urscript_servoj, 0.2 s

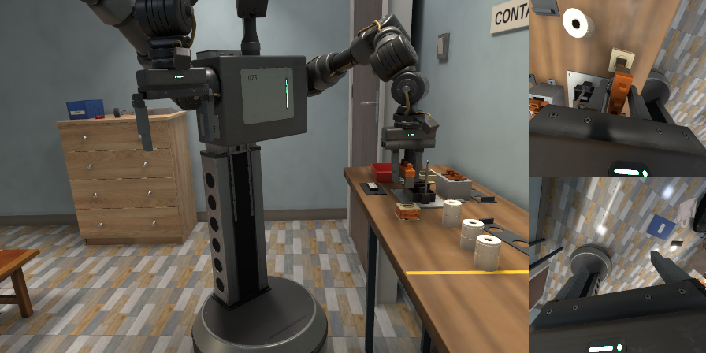R joints -23 136 20 106 -66 37 131, 448 -472 1064, 0 0 -100, 0 -100 0, 110. L joints 109 -6 -122 66 -66 31 -61, 602 29 914, 0 0 -100, -69 -72 0, 37. Torso joints 660. Base. Camera 1037 -747 1160, -76 60 -27, 63 78 -5
servoj([-0.3950, 2.3700, 0.3409, 1.8483, -1.1563, 0.6390, 2.2890]) # right
rq_move(0) # right
servoj([1.9076, -0.1010, -2.1342, 1.1442, -1.1521, 0.5488, -1.0651]) # left
rq_move(170) # left
set_torso([0.660])
set_base([0.000, 0.000, 0.0000])

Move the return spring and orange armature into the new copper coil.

servoj([1.8738, -0.1511, -2.1703, 1.0496, -1.1324, 0.5698, -1.1001]) # left
rq_move(255) # left
set_base([0.000, 0.000, -0.0001])
